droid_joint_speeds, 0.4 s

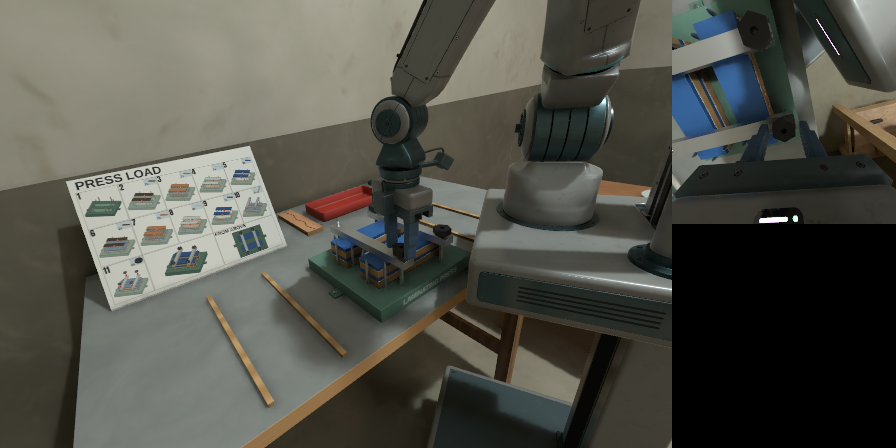R joints -93 26 -61 144 49 31 117, 289 183 118, 0 0 -100, -81 59 0, 43. Torso joints 585. Base. Camera 138 666 404, 46 -78 -42, -88 -46 -10

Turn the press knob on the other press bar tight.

[0.45, -0.22, 0.52, -0.01, -0.49, -0.19, -1.53, 0.61, 0.000, 0.000, 0.000, 0.000]
